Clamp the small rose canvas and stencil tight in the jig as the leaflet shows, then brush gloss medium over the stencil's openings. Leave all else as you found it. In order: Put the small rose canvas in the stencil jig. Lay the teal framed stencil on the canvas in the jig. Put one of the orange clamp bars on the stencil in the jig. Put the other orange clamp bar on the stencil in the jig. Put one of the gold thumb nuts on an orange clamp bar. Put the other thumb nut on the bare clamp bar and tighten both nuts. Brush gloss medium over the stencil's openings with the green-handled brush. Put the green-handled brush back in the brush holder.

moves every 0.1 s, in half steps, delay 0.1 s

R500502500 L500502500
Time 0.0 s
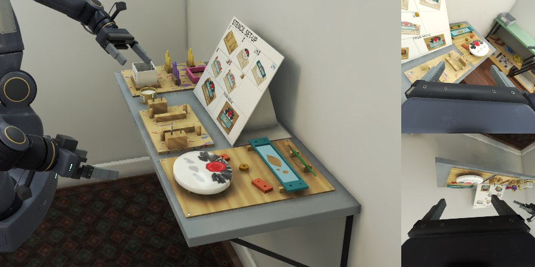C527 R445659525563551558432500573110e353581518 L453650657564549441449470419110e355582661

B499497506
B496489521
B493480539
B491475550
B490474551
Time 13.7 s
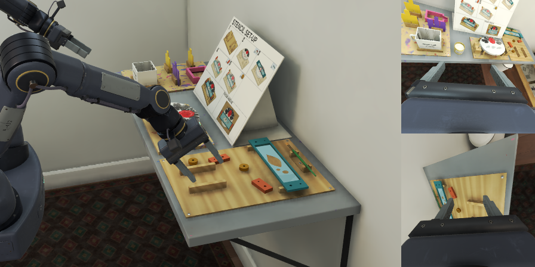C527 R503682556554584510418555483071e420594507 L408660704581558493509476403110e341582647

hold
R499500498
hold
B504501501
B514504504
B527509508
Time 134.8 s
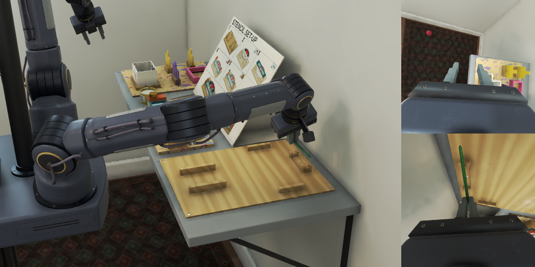C527 R557685601510586551411530467005e487628522 L404667759508584554592473528045e380579662

R387478468486478483500
R384476474485476481500e422420460
R387476496484474479500
R391476519484474479500
R397478545483474478500
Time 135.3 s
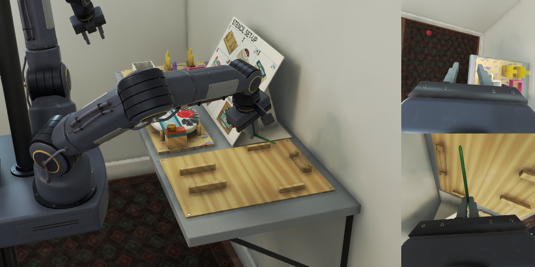C527 R527678596517590541427539445005e468608513 L404667759508584554592473528045e380579662

R409478563483474478500
R419478581483472478500
R432480590484474479500
R441482598484476479500
R448484603484476479500
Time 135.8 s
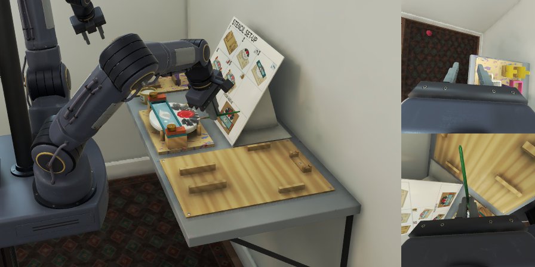C527 R506672616526591532451541423005e467599528 L404667759508584554592473528045e380579662

R454484605485476478500
R456484604485476478500
R456484604486476480500
R453486607486476480500
R452488606486478480500
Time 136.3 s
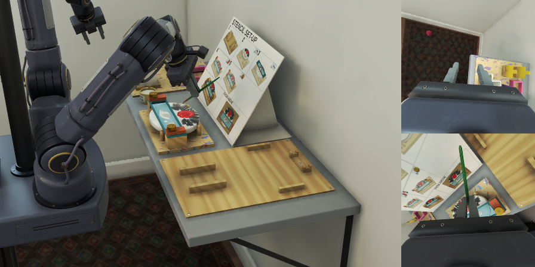C527 R494667644537589526477536409005e473600556 L404667759508584554592473528045e380579662

R451488604486478480500
R452488601486478480500
R450490602486478480500
R448490603487480482500
R448492603490482483500
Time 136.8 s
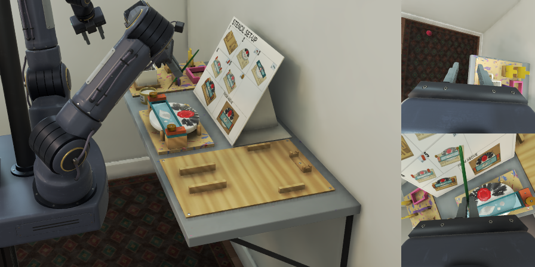C527 R481664673548585522502524403005e467604587 L404667759508584554592473528045e380579662

R447492604490482483500
R447494601490482483500
R447496601492482486500
R448504599493484488500
R460522576494488490500
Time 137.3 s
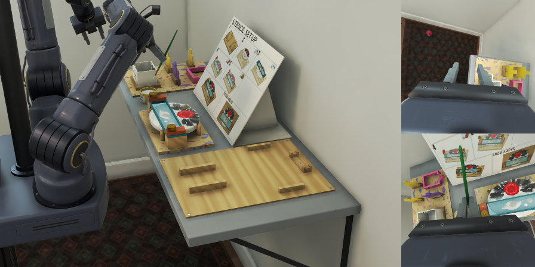C527 R467663701556580522520513403005e450615614 L404667759508584554592473528045e380579662

R471542554495492491500
R487550526
R495546507
R501528497
hold
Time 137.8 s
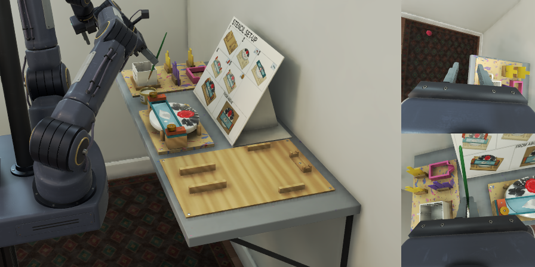C527 R462673711559578522525509404005e444623621 L404667759508584554592473528045e380579662

hold
hold
hold
hold
hold
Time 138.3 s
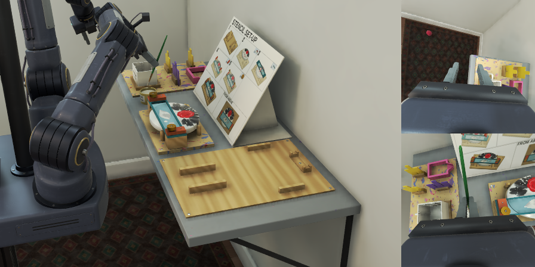C527 R462673711558578522525509404005e444623621 L404667759508584554592473528045e380579662

R498500497
hold
hold
hold
hold
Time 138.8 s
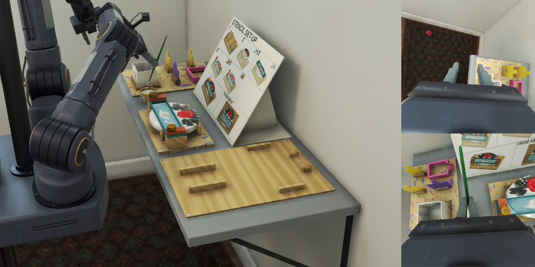C527 R462673711558578522525509404005e444623621 L404667759508584554592473528045e380579662

hold
hold
hold
hold
hold
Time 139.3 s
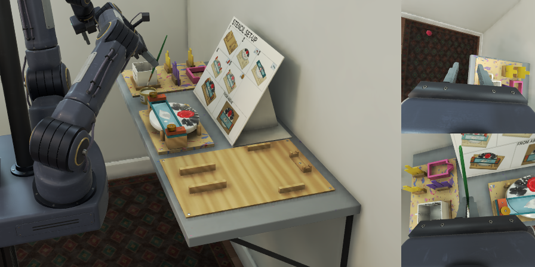C527 R462673711558578522525509404005e444623621 L404667759508584554592473528045e380579662

hold
hold
hold
hold
hold
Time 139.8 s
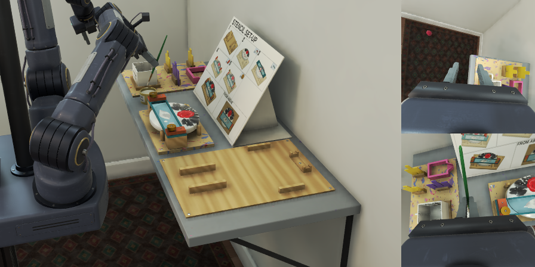C527 R462673711558578522525509404005e444623621 L404667759508584554592473528045e380579662

hold
hold
hold
hold
hold
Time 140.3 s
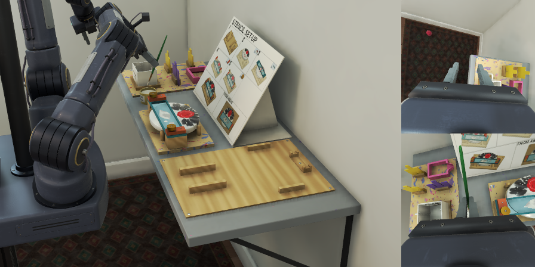C527 R462673711558578522525509404005e444623621 L404667759508584554592473528045e380579662

hold
hold
hold
hold
hold
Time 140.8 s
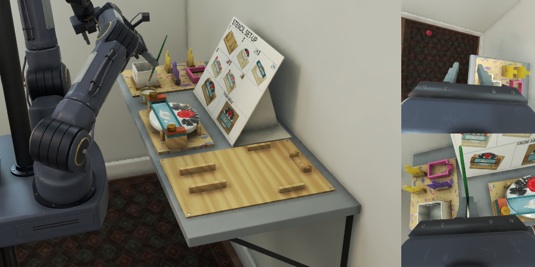C527 R462673711558578522525509404005e444623621 L404667759508584554592473528045e380579662

hold
hold
hold
hold
hold
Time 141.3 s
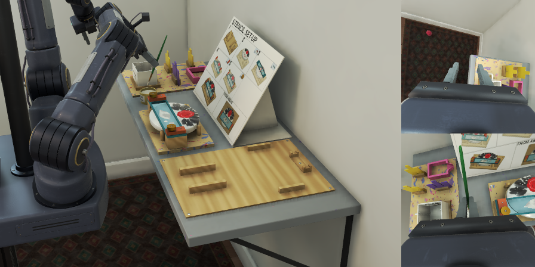C527 R462673711558578522525509404005e444623621 L404667759508584554592473528045e380579662

hold
hold
hold
R501516497
R503530498
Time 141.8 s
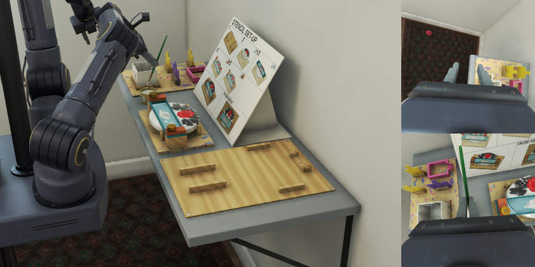C527 R462673711558578523525509404005e445623621 L404667759508584554592473528045e380579662

R502538499502500499500
R501538497
R498536497
R498528497
R498518497
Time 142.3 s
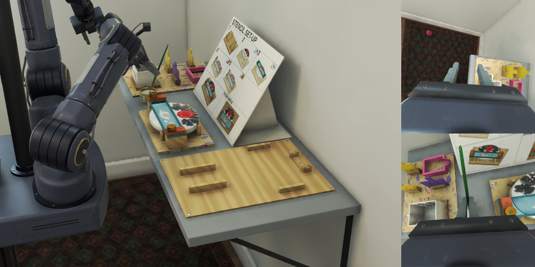C527 R462683711559578523525510404005e446626622 L404667759508584554592473528045e380579662

hold
hold
hold
hold
R499476498
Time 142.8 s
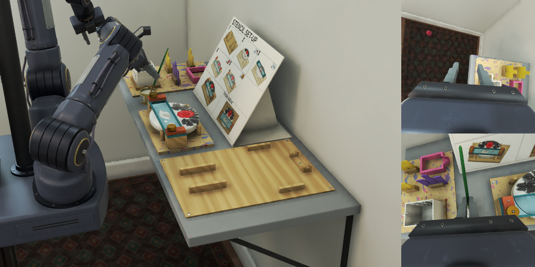C527 R462684711559578523525510404005e446626622 L404667759508584554592473528045e380579662

R499452498
R497430495502500499500
R498418488505500497500
R503424466511502496500
R510444441517504493500
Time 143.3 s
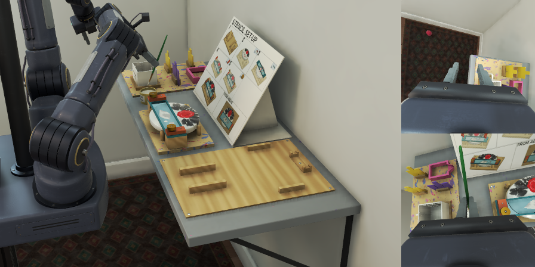C527 R462668710560576525525512404005e446618617 L404667759508584554592473528045e380579662

R514470420520504491500
R514492411520504491500
R514502411521506493500
R515504409521506493500
R515506409521504493500
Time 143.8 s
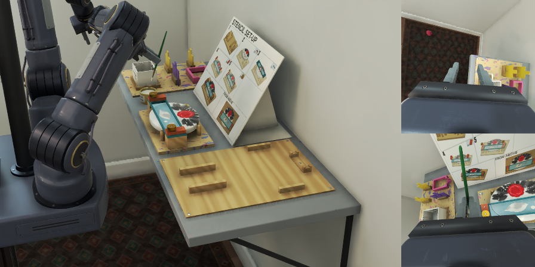C527 R466663689566565537523529407005e456601596 L404667759508584554592473528045e380579662

R515506409523504492500
R515506409522506490500
R514512411520506491500e505474437
R512528424517504493500e510488457
R511544438515504494500
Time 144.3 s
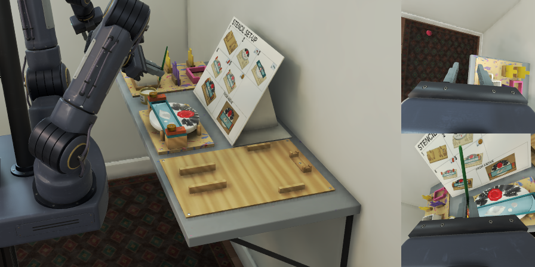C527 R470665666573551546523545414005e458594579 L404667759508584554592473528045e380579662

R506550462510502497500
R500544484
R499526494502502499500
hold
hold
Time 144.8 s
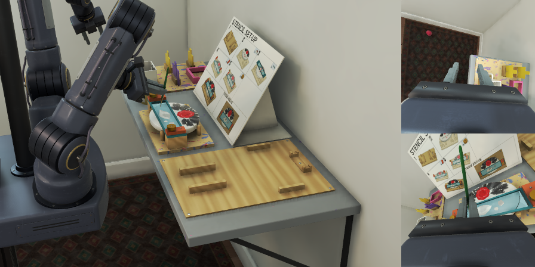C527 R472674659575547547522550416005e460596582 L404667759508584554592473528045e380579662

hold
hold
hold
hold
hold
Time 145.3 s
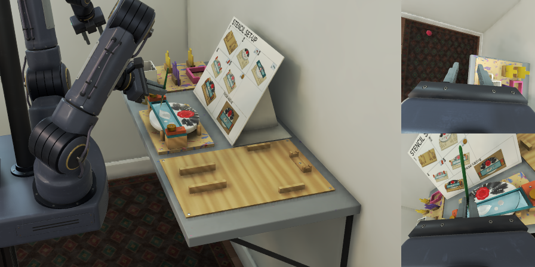C527 R472674659575547547522550416005e460596582 L404667759508584554592473528045e380579662

hold
hold
hold
hold
hold
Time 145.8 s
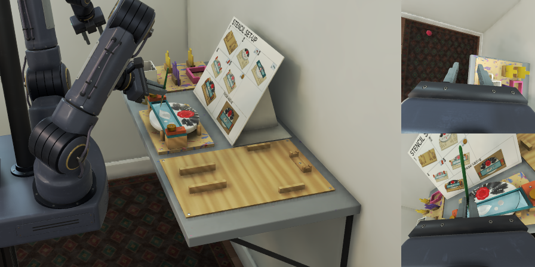C527 R472674659575547547522550416005e460596582 L404667759508584554592473528045e380579662

hold
hold
hold
hold
hold
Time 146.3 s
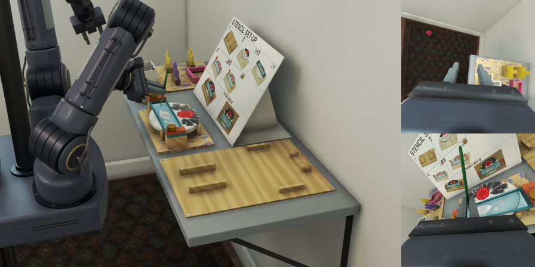C527 R472674659575547547522550416005e460596582 L404667759508584554592473528045e380579662

hold
hold
hold
hold
hold
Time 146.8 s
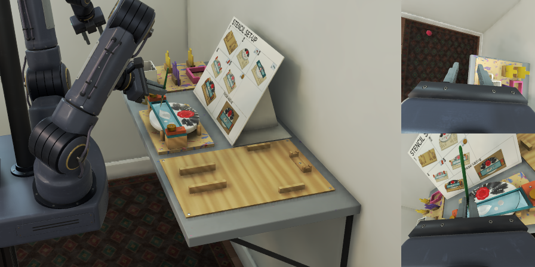C527 R472674659575547547522550416005e460596582 L404667759508584554592473528045e380579662

hold
hold
hold
R497502499
R497508499
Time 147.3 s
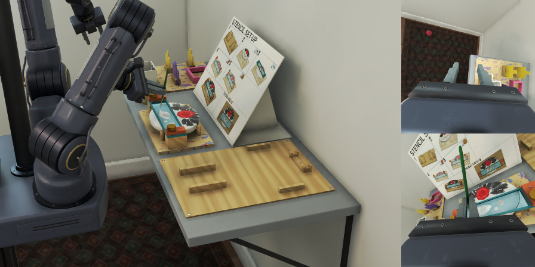C527 R472674659575547547522550416005e460596582 L404667759508584554592473528045e380579662

R497514499500498500500
R498516497
R500514496
R500510496
R500506493
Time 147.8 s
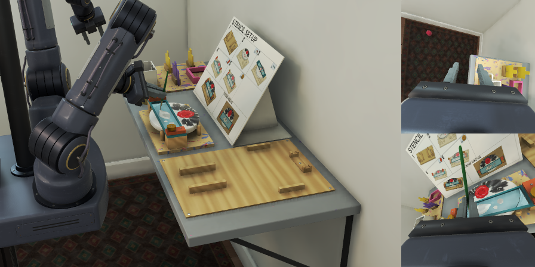C527 R471677659574547548523550416005e460597583 L404667759508584554592473528045e380579662

R501504490
R502504487
R504504486
R504504486
R504504486
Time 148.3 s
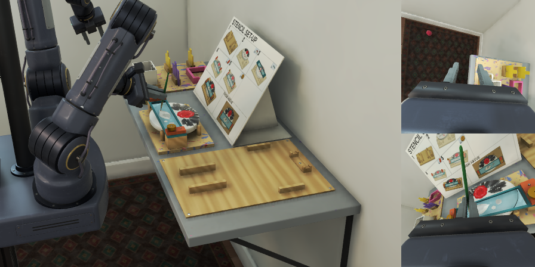C527 R472677657574546549523551417005e461597582 L404667759508584554592473528045e380579662

R503502489
R502498492
R503492489
R510490469
R520494450
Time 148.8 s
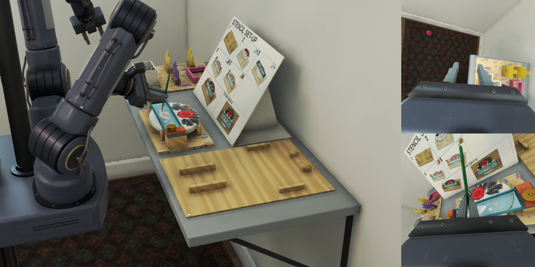C527 R473676655574547548523550416005e461595577 L404667759508584554592473528045e380579662

R520500450
R514506464
R505510481e507502489
R502514492
R501510495
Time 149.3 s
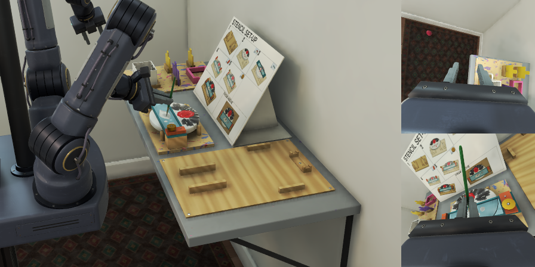C527 R477677646574547548523550416005e462594572 L404667759508584554592473528045e380579662

R502504492
R506504490497502499500
R506504487
R506504487
R505504488
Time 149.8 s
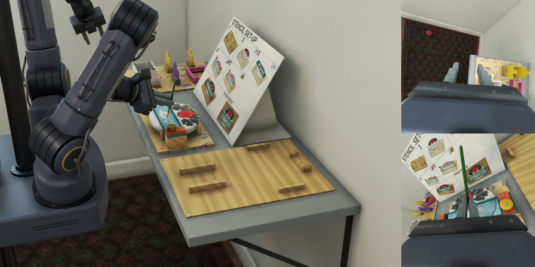C527 R478677644574547548523550416005e463594570 L404667759508584554592473528045e380579662

R503504489
R501502490
R501498490
R500492491
R489494488
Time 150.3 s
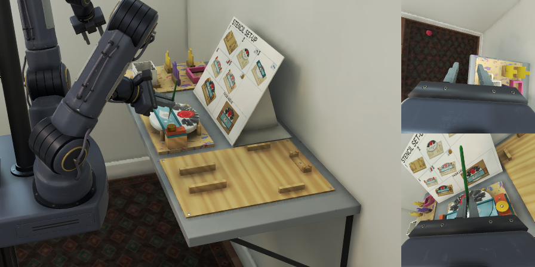C527 R479677642575547547522549416005e462593568 L404667759508584554592473528045e380579662

R479500484
R486506487
R493510492
R500510496
R500506496
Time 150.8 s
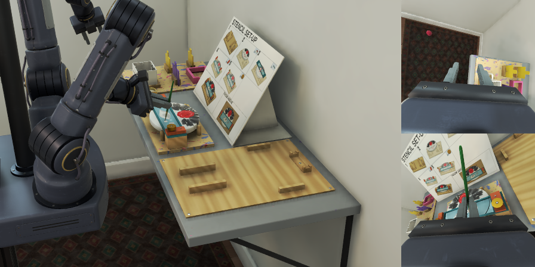C527 R476677640575547547523549416005e461592568 L404667759508584554592473528045e380579662

R500504493
R501504490
R502504487
R502504487
R501504490
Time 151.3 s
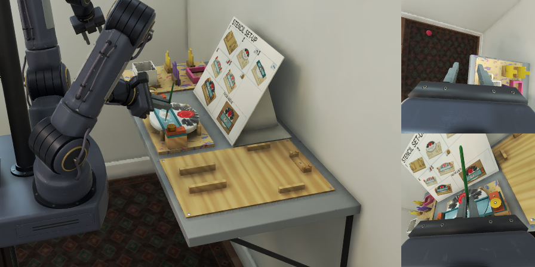C527 R476677639574546548523550416005e461592567 L404667759508584554592473528045e380579662

R502502492
R502498492
R501494495
R497494506
R495498519
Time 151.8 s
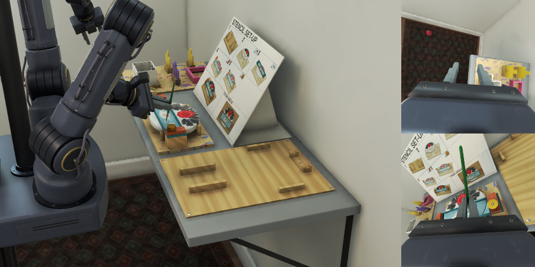C527 R477676638575547547523549416005e460591566 L404667759508584554592473528045e380579662

R497506515
R499512503
R500508496
R500506493
R502504492
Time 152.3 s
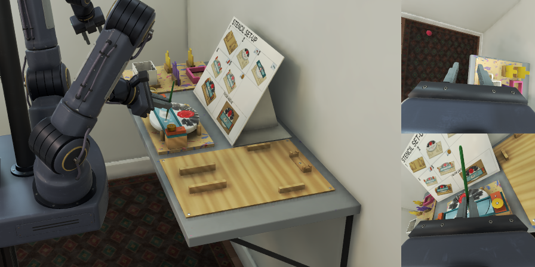C527 R477677640575546548523550416005e461592568 L404667759508584554592473528045e380579662

R503504489
R502504487
R500504488
R501504490
R500502491
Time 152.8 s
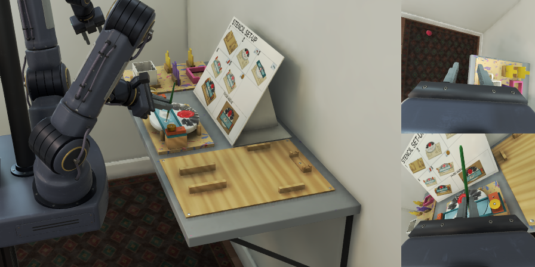C527 R477677638575546548523550416005e461592567 L404667759508584554592473528045e380579662

R500498493
R503494494
R511494496
R518498499
R513506499
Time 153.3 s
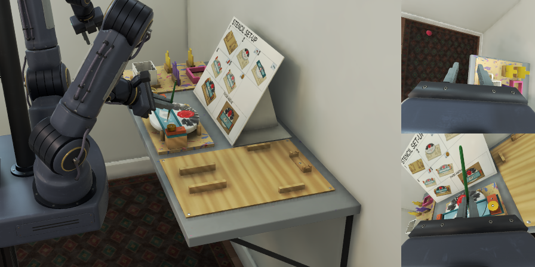C527 R479676638575547547522549416005e461591564 L404667759508584554592473528045e380579662

R503512498
R500510496
R500506493
R499504489
R498504488
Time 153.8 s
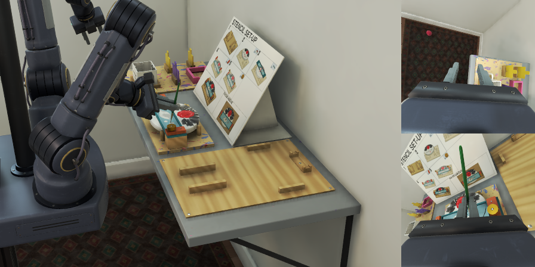C527 R480677637575546548523550416005e461592564 L404667759508584554592473528045e380579662

R498504488498500501500
R500504488
R504504486
R505504488
R503504489
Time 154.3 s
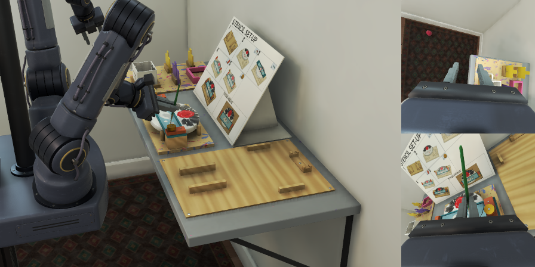C527 R481677635574547548523550416005e461591561 L404667759508584554592473528045e380579662

R502502492
R502498492
R501494495e496496484
R498494513
R495498528
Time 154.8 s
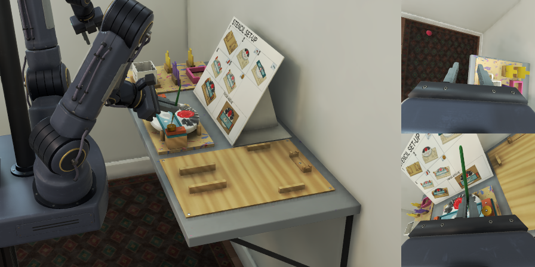C527 R481676634574547547522549416005e461591560 L404667759508584554592473528045e380579662

R497502523
R500502507
hold
hold
R498506497
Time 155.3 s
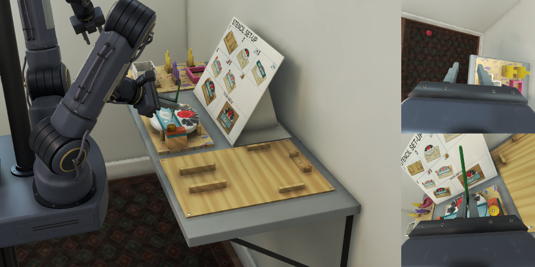C527 R481676638574547547522549416005e462592563 L404667759508584554592473528045e380579662

R498512497
R500510496
R500504496
R503504494
R506504490
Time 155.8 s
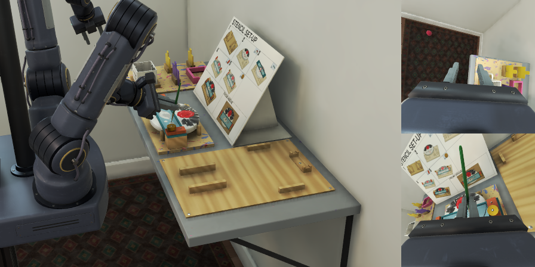C527 R481677638574547548523550416005e462592563 L404667759508584554592473528045e380579662

R506504487
R504504486
R502504487
R500504488
R500504488
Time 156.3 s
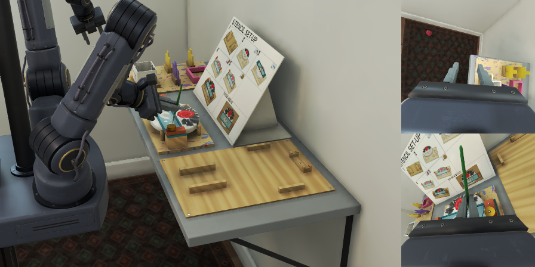C527 R482677635574547548523550416005e462592561 L404667759508584554592473528045e380579662

R500502488
R500498491
R500494493
R500494496
hold
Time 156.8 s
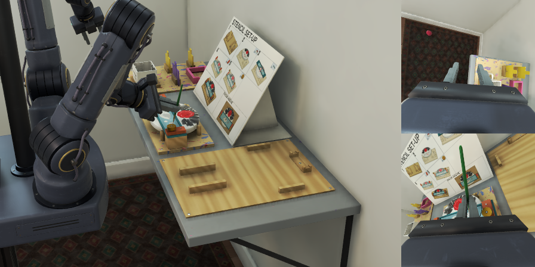C527 R483676634574547547522549416005e461591559 L404667759508584554592473528045e380579662

hold
hold
hold
hold
hold
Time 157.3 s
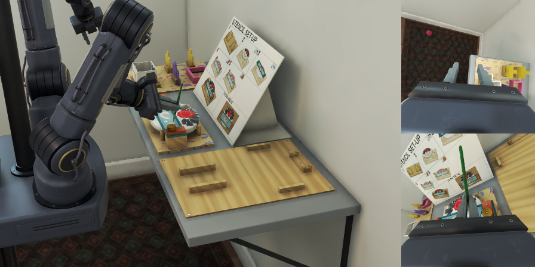C527 R482676634574547547522549416005e461591559 L404667759508584554592473528045e380579662

hold
R502480492501504502500
R505458481503510505500
R515450454507526512500
R529456430511544519500
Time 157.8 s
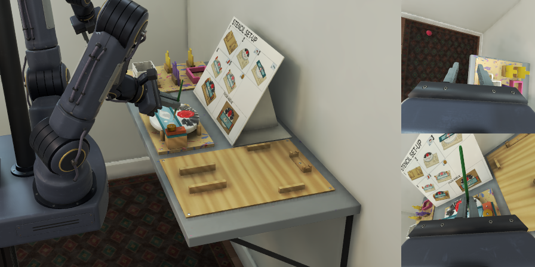C527 R483670631576549544516551416005e454586550 L404667759508584554592473528045e380579662

R541478414515550526500
R548500406519550529500
R551512404521548529500
R553518407524546530500
R564522415528542532500
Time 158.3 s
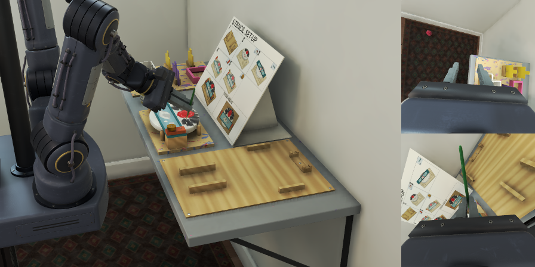C527 R496667608575563519466562429005e442584534 L404667759508584554592473528045e380579662

R573526426531538533500
R584532445533532534500
R594536463534526536500
R600538482534518536500
R602538497535510533500e585544479
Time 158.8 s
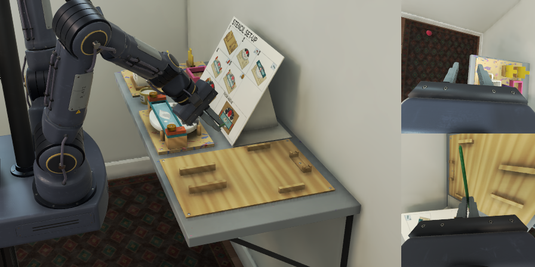C527 R518675593557580519429560463005e447587529 L404667759508584554592473528045e380579662

R603540510533504534500
R600538519531498533500
R596536528525490532500
R596534531521486529500
R594530532518484527500e605626507
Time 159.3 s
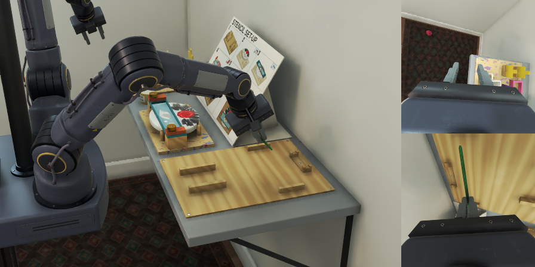C527 R545684598530586542412542476005e477611523 L404667759508584554592473528045e380579662

R589524530513482523500e594628527
R576530524511488519500e575616542
R561540518507500517500e555592552
R541546511504504511500e534562543
R518540508
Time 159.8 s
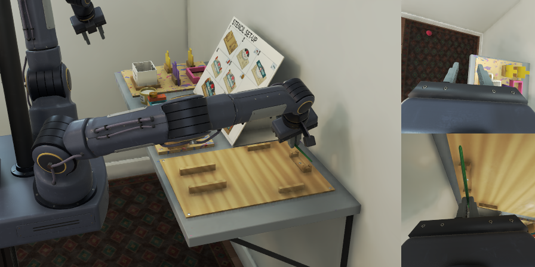C527 R565693604508585553408526471005e495639532 L404667759508584554592473528045e380579662

R505526501
hold
hold
hold
hold
